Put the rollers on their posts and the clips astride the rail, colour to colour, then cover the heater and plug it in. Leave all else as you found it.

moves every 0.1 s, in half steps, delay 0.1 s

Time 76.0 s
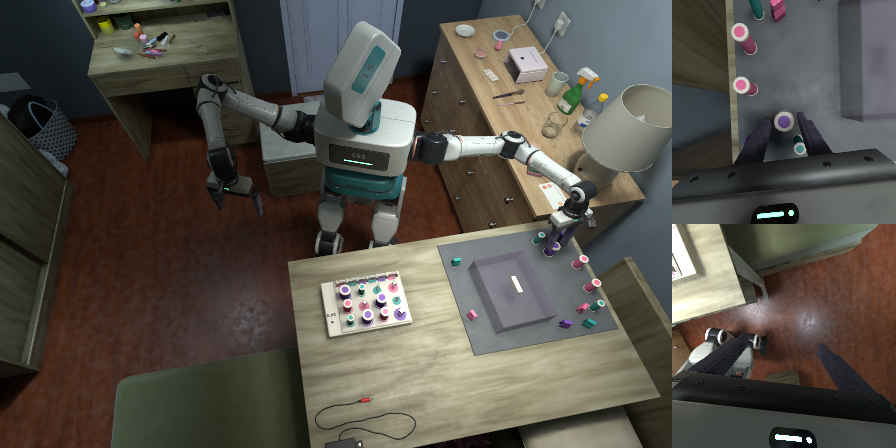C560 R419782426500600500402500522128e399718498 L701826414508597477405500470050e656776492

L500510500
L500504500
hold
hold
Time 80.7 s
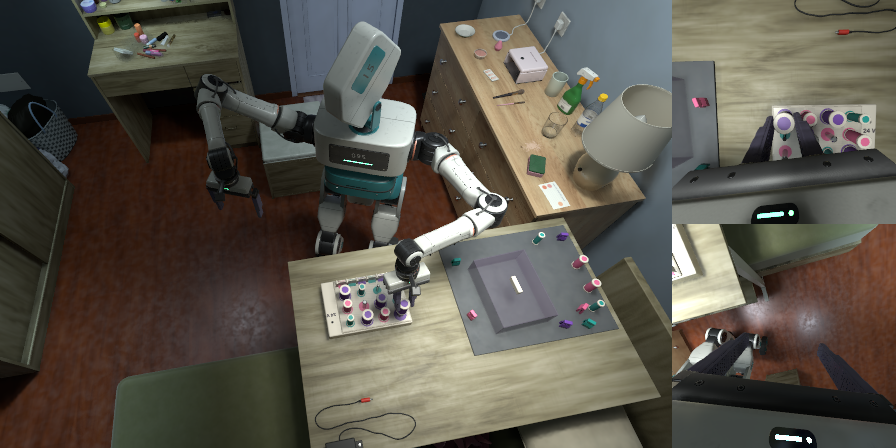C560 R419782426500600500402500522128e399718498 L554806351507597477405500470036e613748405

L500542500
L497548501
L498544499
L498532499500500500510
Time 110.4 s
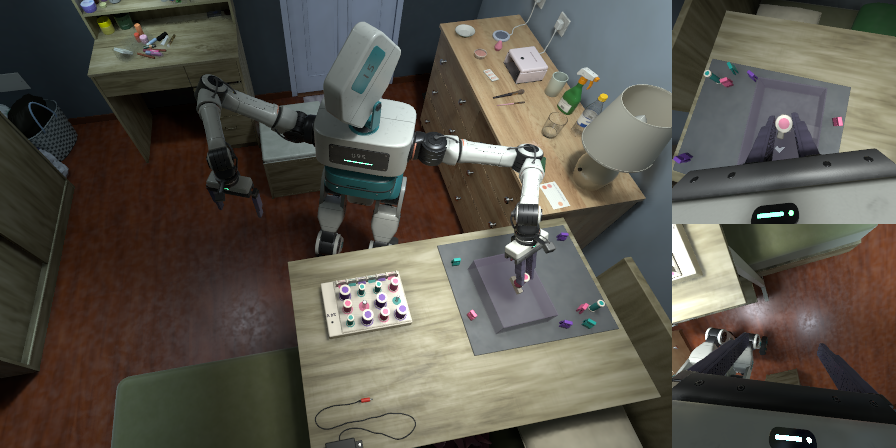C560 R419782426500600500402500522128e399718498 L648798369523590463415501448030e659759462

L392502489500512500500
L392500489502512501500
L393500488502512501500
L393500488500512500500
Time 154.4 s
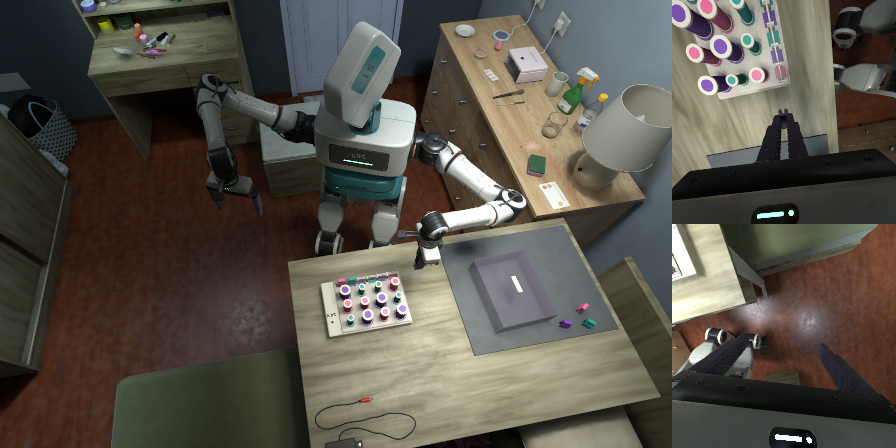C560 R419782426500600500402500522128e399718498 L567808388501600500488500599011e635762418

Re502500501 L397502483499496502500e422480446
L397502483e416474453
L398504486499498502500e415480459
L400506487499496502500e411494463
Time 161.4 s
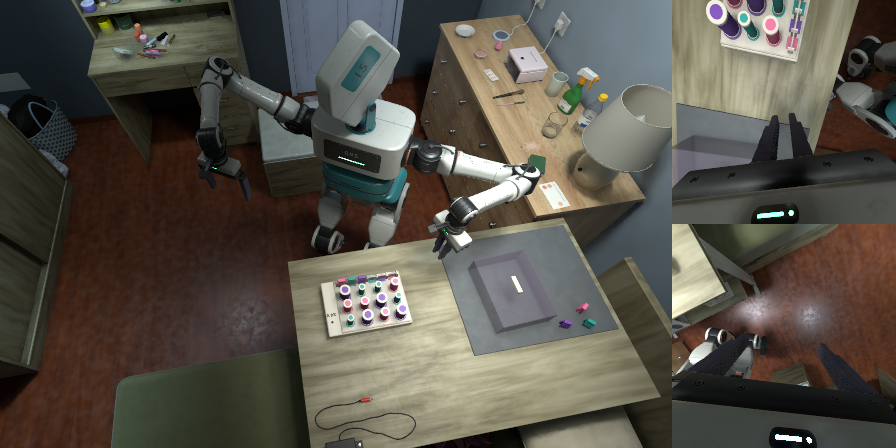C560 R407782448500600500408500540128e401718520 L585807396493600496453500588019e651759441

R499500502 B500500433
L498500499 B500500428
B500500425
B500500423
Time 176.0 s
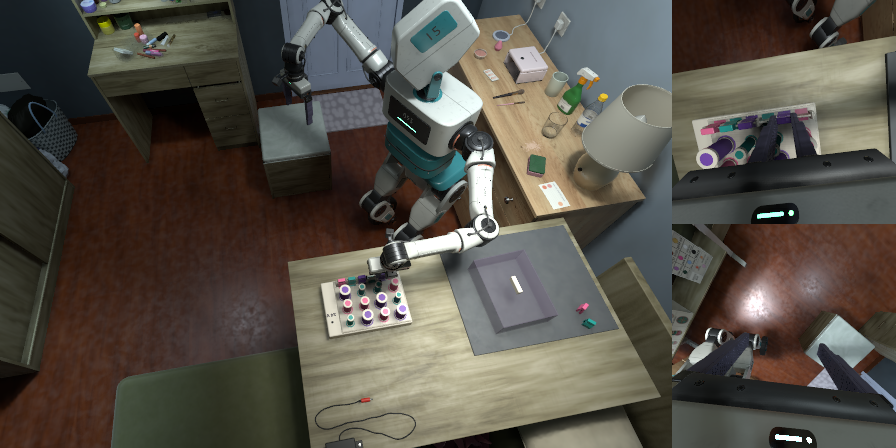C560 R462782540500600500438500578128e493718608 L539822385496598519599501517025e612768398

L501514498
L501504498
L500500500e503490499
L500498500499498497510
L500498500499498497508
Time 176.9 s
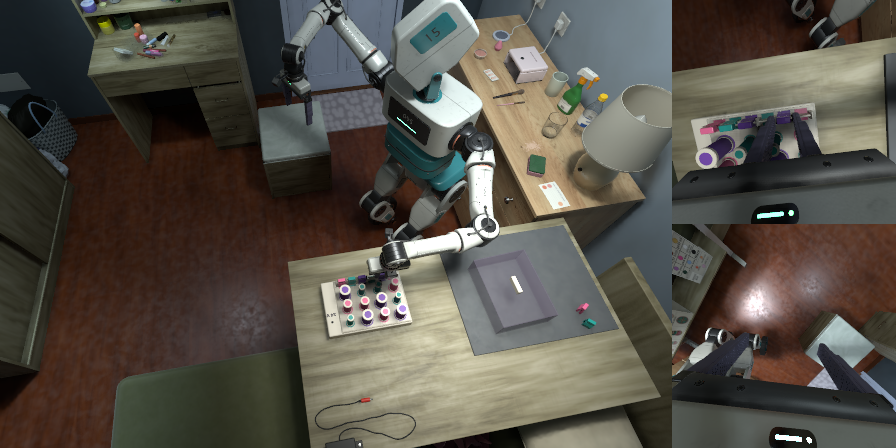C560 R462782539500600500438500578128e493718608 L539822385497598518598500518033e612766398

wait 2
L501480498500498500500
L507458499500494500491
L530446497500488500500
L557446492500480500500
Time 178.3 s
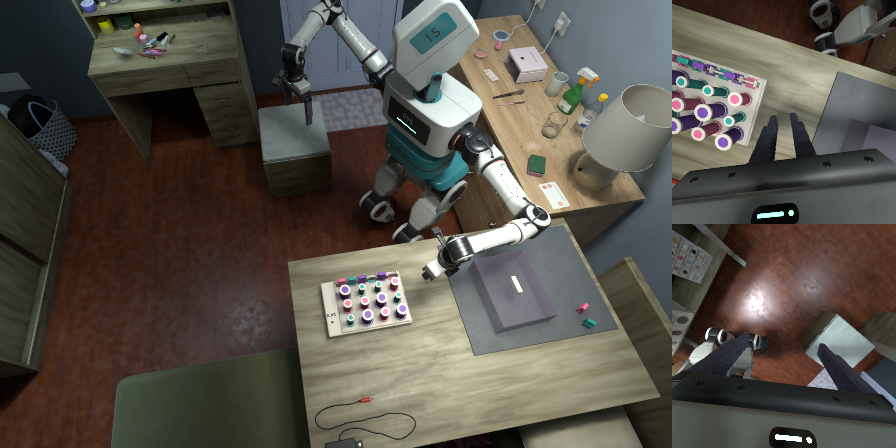C560 R462783539500600500438500578128e493718608 L580809379488598515579500561024e652761404

L600500486500464500500
L598500486501464498500
L598500486501464498500
L596500485500464500500e556490554
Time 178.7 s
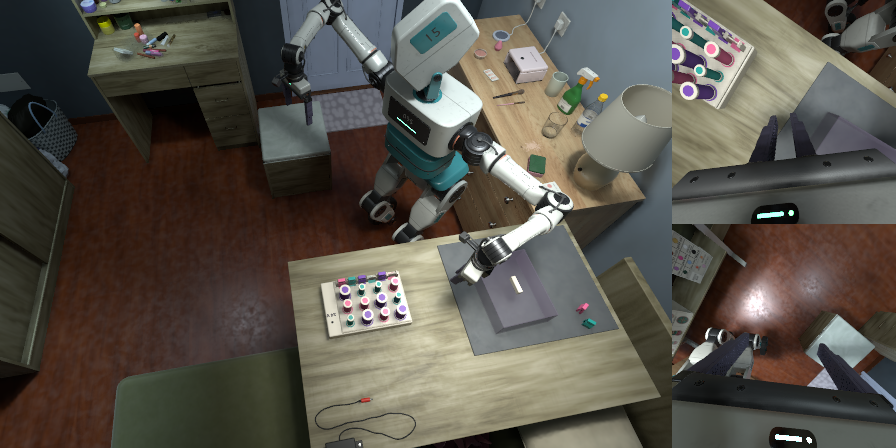C560 R462782539500600500438500578128e493718608 L602809376484598511559501581024e670758415

L596500487500464500500e548492552
L596500487500464500500e543494552
L596500485501464498500e536492549
L596500485501464498500e530494544
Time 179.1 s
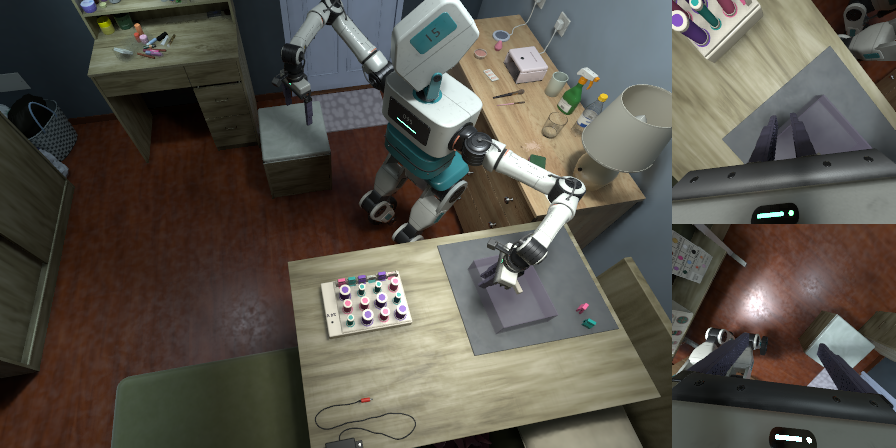C560 R462782539500600500438500578128e493718608 L624809373481598506534501594024e681756427

L598500486501466498500
L598500486500466500500
L598502486500464500500
L598502486501464498500
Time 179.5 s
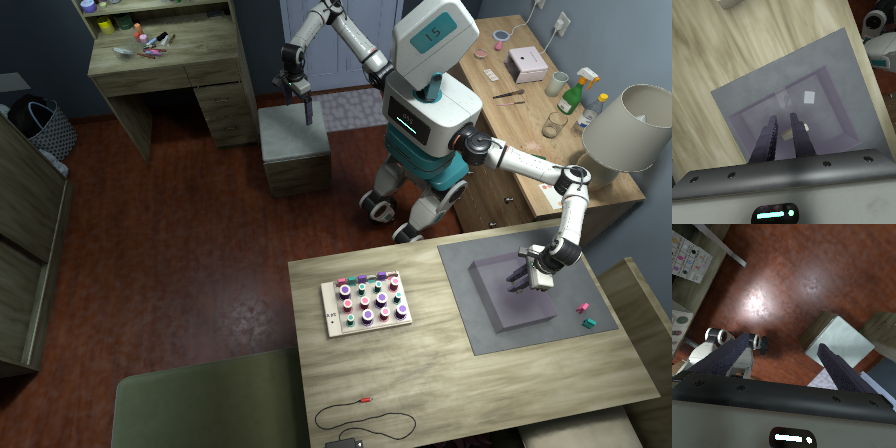C560 R462782539500600500438500578128e493718608 L646809369480598501507500600024e687755437

L601500485499464497500e512500526
L603500486498464499500e510504520
L604502484500464500500
L604506484501464498500
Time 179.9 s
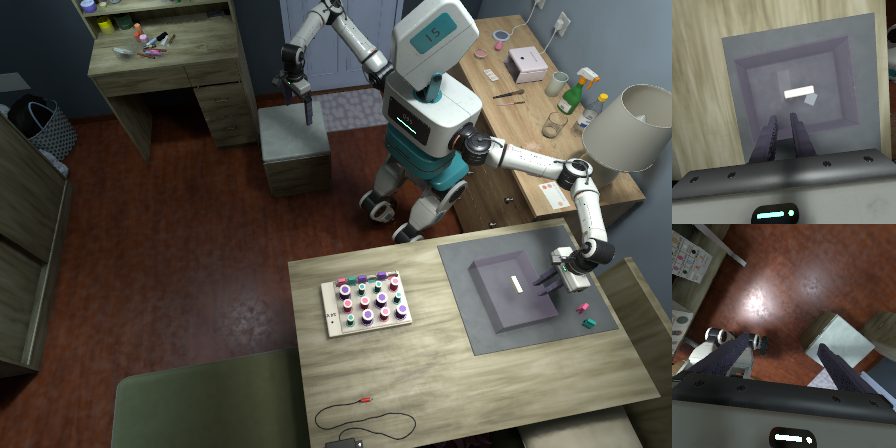C560 R462783539500600500438500578128e493718608 L669809366481598496479500598024e690754442

L604510484499466497500
L604514484499468497500
L603522486500468500500
L598530486498470499500
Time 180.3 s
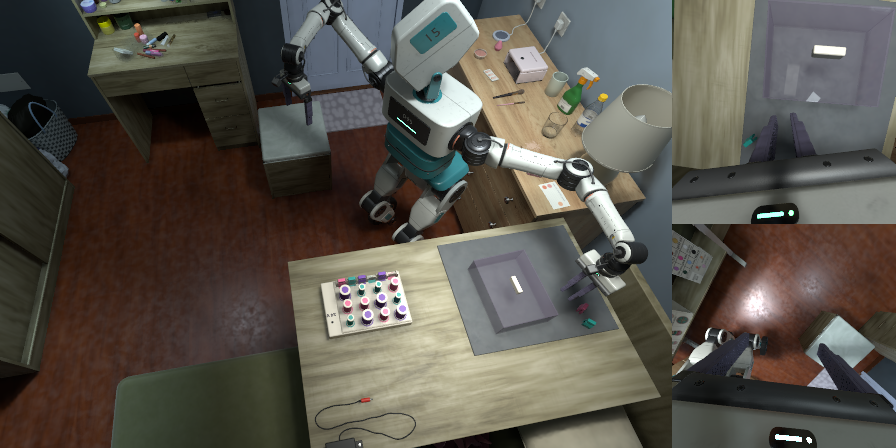C560 R462782539500600500438500578128e493718608 L692811362483598491454500589024e690754441

L585542486499472497500
L566552488499476497500
L540550491499484497500
L518540495501492498500
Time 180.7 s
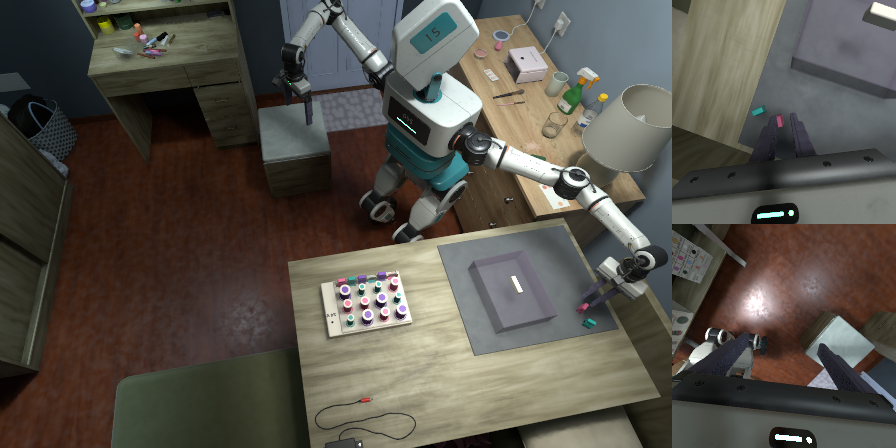C560 R462783539500600500438500578128e493718608 L711820360484598488436499576024e686757434

L504522497
hold
hold
hold
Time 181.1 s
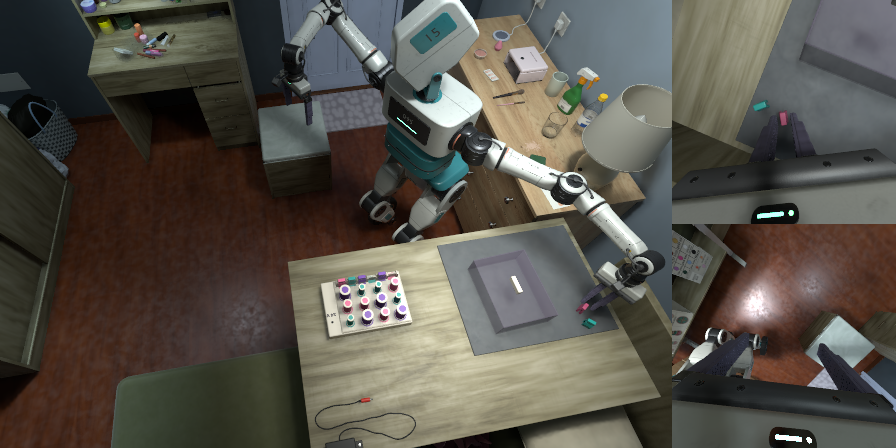C560 R462782539500600500438500578128e493718608 L713826359485598487433499574024e685759432

hold
L502512496498498499500
L504522495
L502526496
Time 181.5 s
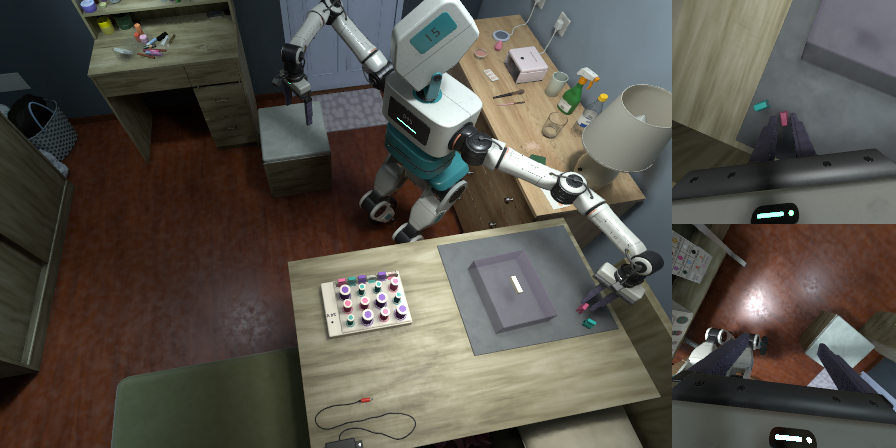C560 R462783539500600500438500578128e493718608 L713827359486598487432500574024e685759432

L500526500
L500518500
L500510500
hold
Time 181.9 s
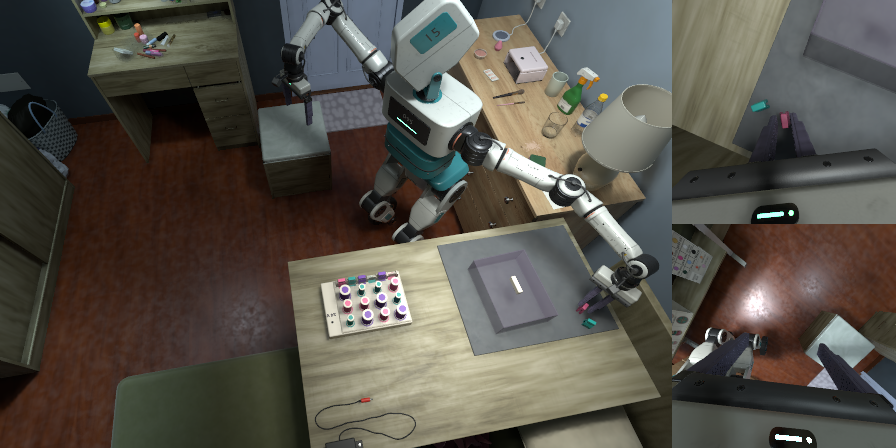C560 R462782539500600500438500578128e493718608 L714832358486598486432500574024e685761432

hold
hold
L500500500500500500476
hold
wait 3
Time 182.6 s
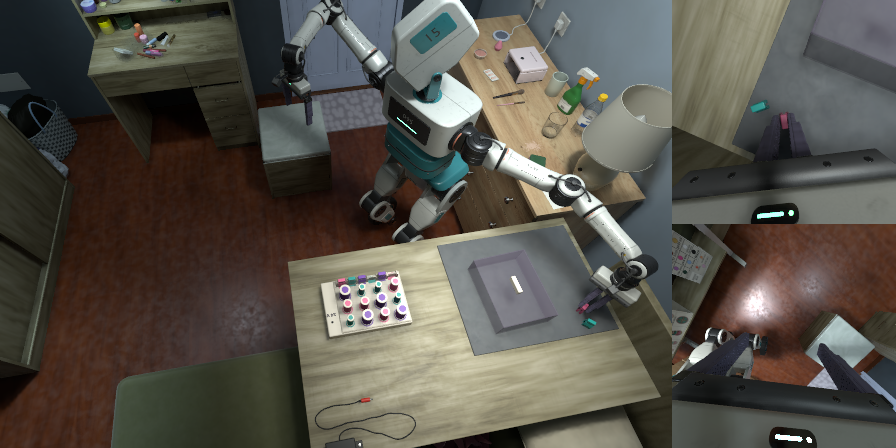C560 R462783539500600500438500578128e493718608 L714832358486598486432500574011e685761432

hold
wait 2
L500478500
L497454501e505488504
L485430504500504500500
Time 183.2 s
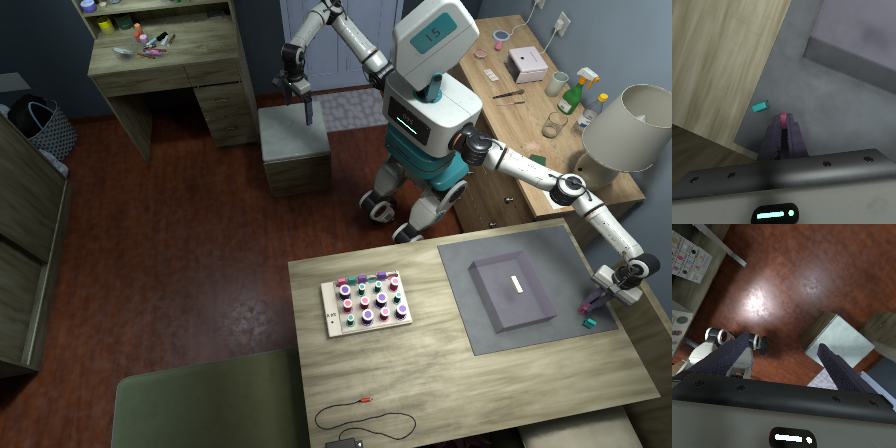C560 R462782539500600500438500578128e493718608 L714829358486598487432500574011e685761432

L468414507500506500500
L446416509500508500500
L425430512502508501500
L411446514502508501500
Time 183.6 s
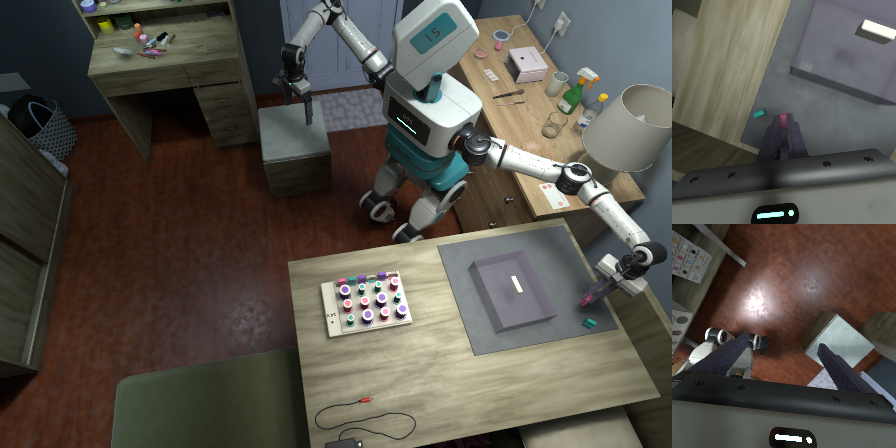C560 R462782539500600500438500578128e493718608 L704811360486598487436501577011e688754438

L401460516501510503500e514496531
L396472518501510503500
L394482517501510503500
L391490518501510503500
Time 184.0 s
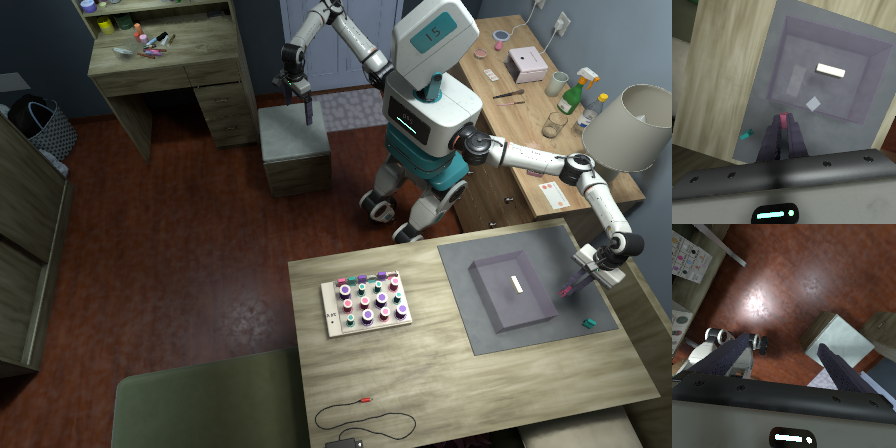C560 R462782539500600500438500578128e493718608 L683803364486598488441501581011e691751445

L391496518501510503500
L394498517501510503500
L392500516501512503500e494508484
L392500516500512500500
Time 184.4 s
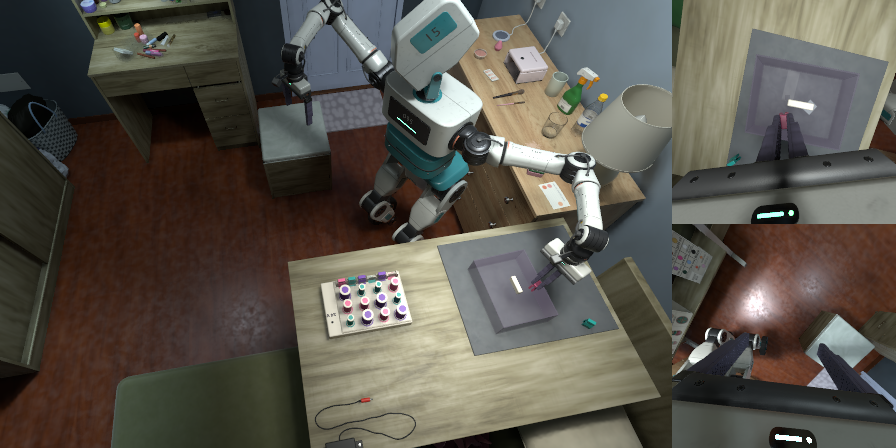C560 R462783539500600500438500578128e493718608 L659802368484598490448501585011e691750445

L392500516500512500500
L393500519501510503500
L393502519501510503500
L394500517499512502500
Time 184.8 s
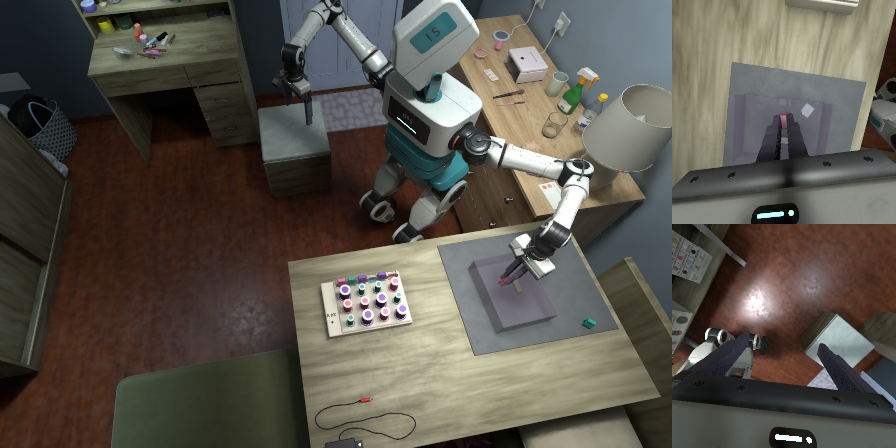C560 R462783539500600500438500578128e493718608 L634802372483598491455501589011e688751439

L394500517500512500500e465514443
L394500517502510501500
L395500515501510503500
L395500515499510502500
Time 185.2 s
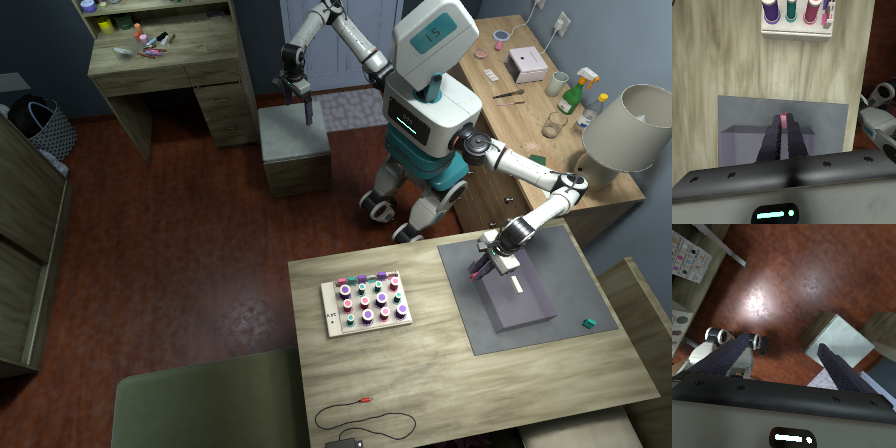C560 R462783539500600500438500578128e493718608 L611802376483598493463500593011e681753427

L394500517500510500500
L394502517500510500500
L392504516500510500500
L394506517499510502500
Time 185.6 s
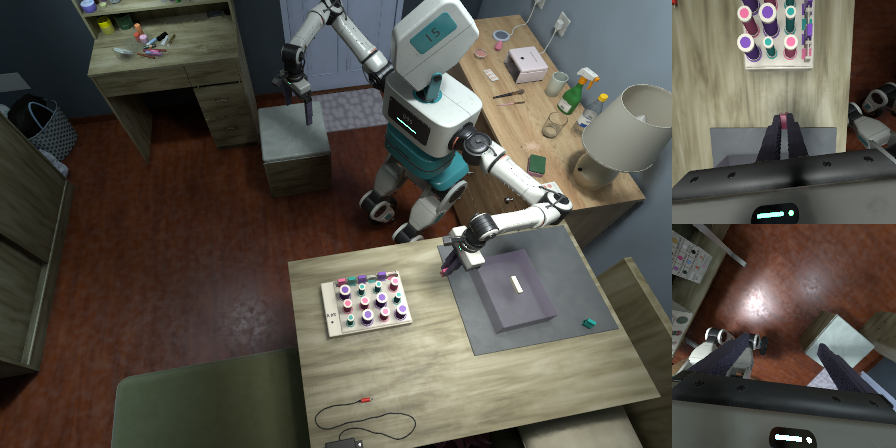C560 R462782539500600500438500578128e493718608 L587802380482598494471500596011e667758413

L394506517499510502500
L395512515499510502500e413518460
L397518514500508500500
L406526514499508502500
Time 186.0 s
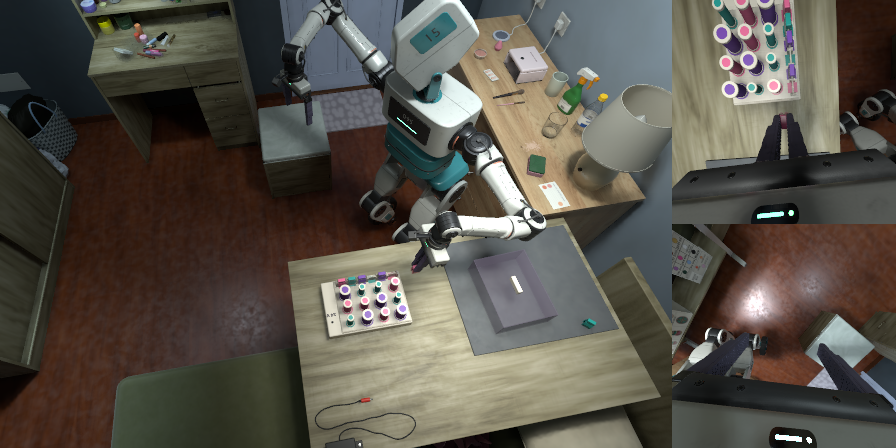C560 R462782539500600500438500578128e493718608 L563805384482598496478500598011e647764402

L420536514499506502500
L449540509499504502500
L478536505
L493522501
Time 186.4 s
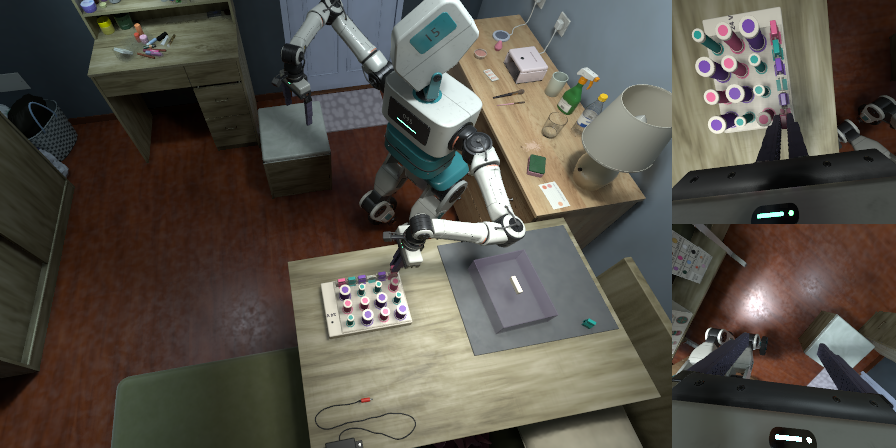C560 R462783539500600500438500578128e493718608 L548812386482598496482500598011e632768398

hold
hold
hold
hold
L502510501500502500500
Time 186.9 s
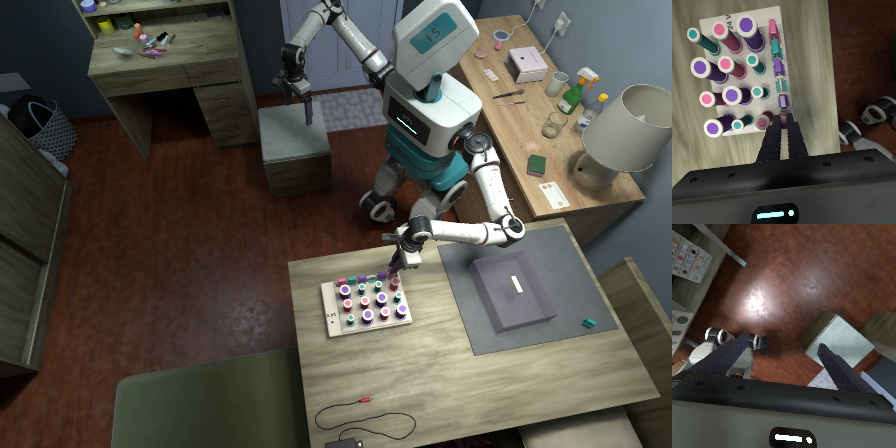C560 R462783539500600500438500578128e493718608 L548814387481598496482500598011e632769398

L504522502
L504528502
L500530500
L500532500
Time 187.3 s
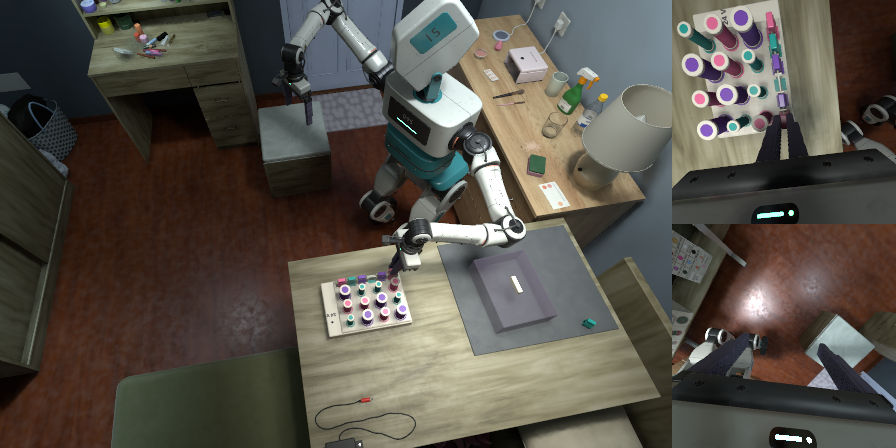C560 R462782539500600500438500578128e493718608 L548819387481598496483500598011e633770399

L503538499
L503542499
L503538499
L503528499
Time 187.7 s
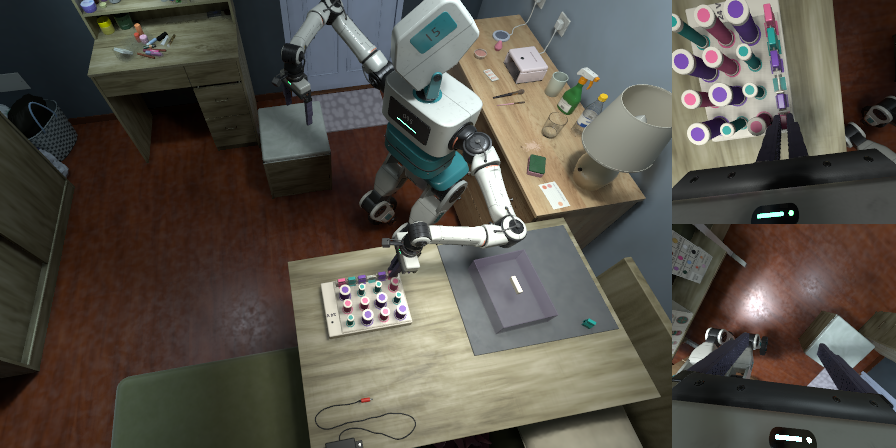C560 R462783540500600500438500578128e493718608 L548823387480598496483500599011e635771399

hold
hold
L503514499
L503504499
L503500499
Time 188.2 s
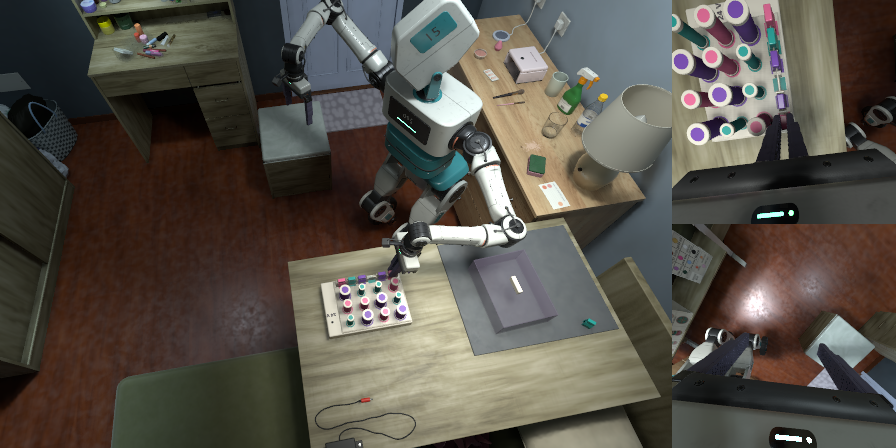C560 R462783540500600500438500578128e493718608 L548823387480598496483500598011e635772399

L503500499501500498510
L503498499501500498508
hold
hold
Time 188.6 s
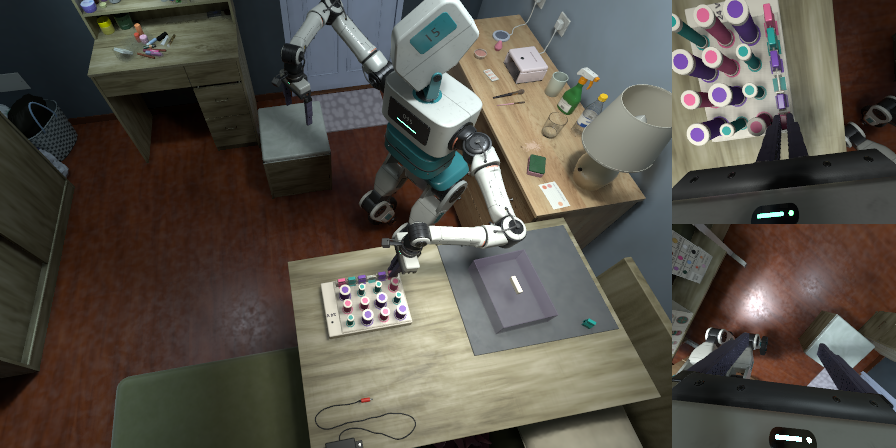C560 R462782539500600500438500578128e493718608 L548823387480598497483500599011e634772399

hold
hold
hold
hold
hold
